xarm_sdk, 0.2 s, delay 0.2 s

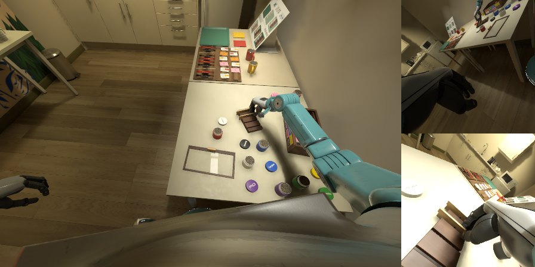R 583 -369 37, 6 1 -100, 99 10 6, 1, tips 15 38 125, 23 54 125, 7 54 125. L 285 480 141, 0 0 -100, -76 64 0, 12, tips 15 -33 124, 24 -60 125, 6 -61 125. Base. Head -9 57. Camera 130 -11 620, 53 -8 -84, -16 -99 0
right.set_servo_cartesian([583.3, -369.3, 37.0, 176.5, 0.1, 96.0])
right.set_gripper_position(12)
right.move_thumb(15.1, 37.8, 124.5)
right.move_index(23.4, 54.1, 125.4)
right.move_middle(6.7, 54.1, 125.3)
left.set_servo_cartesian([284.8, 479.7, 140.6, 179.9, 0.0, -130.1])
left.set_gripper_position(108)
left.move_thumb(15.0, -33.3, 124.1)
left.move_index(24.0, -60.3, 124.9)
left.move_middle(6.2, -60.8, 125.1)
base.move(0.0, 0.0, 0.0)
head.move(-9.0, 57.3)

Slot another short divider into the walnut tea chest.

right.set_servo_cartesian([583.0, -370.1, 66.5, 176.5, 0.1, 96.0])
right.set_gripper_position(0)
right.move_thumb(16.1, 50.8, 119.5)
right.move_index(22.5, 47.9, 123.2)
right.move_middle(5.7, 47.1, 122.3)
left.move_thumb(15.0, -32.5, 124.1)
base.move(-0.1, 0.0, 0.0)
